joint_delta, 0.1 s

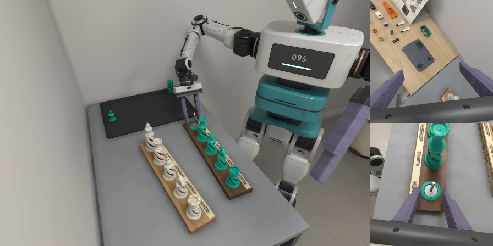R joints 83 117 -107 133 98 -48 -46, 279 -360 858, 29 39 -88, 79 -61 -1, 50. L joints 116 23 -88 50 93 -80 59, 702 186 1220, 55 -14 -82, 38 -83 40, 128. Torso joints 354. Camera 1008 80 1506, -65 -44 -62, -55 84 -1

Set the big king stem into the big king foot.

R480582543516498468552500 L500500500499500500500500
